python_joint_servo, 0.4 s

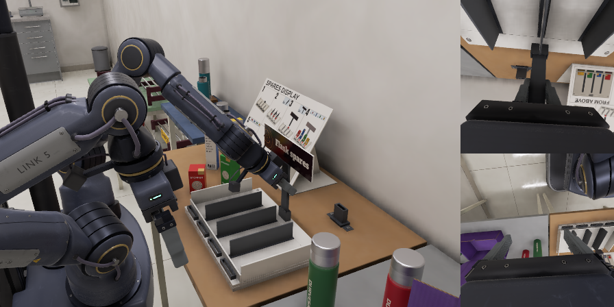R joints -21 -46 -15 111 -33 102 -3, 165 -381 293, 20 0 -98, 0 100 0, 110. L joints -42 49 -4 91 -73 38 92, 563 -78 116, 68 0 -73, 0 100 0, 29. Torso joints 466. Base. Camera 64 -886 667, 35 84 -43, 92 -39 -3
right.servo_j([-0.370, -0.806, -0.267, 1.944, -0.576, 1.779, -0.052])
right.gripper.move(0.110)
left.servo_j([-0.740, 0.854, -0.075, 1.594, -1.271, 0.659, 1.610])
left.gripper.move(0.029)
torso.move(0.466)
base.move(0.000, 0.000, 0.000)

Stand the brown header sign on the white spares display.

right.servo_j([-0.370, -0.805, -0.269, 1.943, -0.577, 1.778, -0.052])
left.servo_j([-0.742, 0.862, -0.079, 1.595, -1.278, 0.654, 1.620])
left.gripper.move(0.044)
